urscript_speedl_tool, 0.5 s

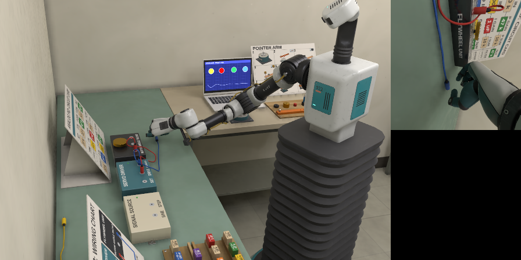R -148 947 1756, -26 65 71, -94 1 -35, 14, tips 17 26 106, 17 66 107, 6 44 74, -10 40 66, -21 40 59. Base. Camera 977, 2 46 89, 100 -4 0

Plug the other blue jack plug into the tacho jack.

speedl(in_tool([-0.001, 0.019, 0.007, 0.04, -0.07, 0.05]), a=5)
rq_move(220)
set_thumb([0.000, 0.000, 0.000])
set_index([0.000, 0.003, 0.000])
set_middle([0.000, 0.000, 0.000])
set_ring([0.000, 0.000, 0.000])
set_little([0.000, 0.000, 0.000])
set_base([0.000, 0.000, 0.000])
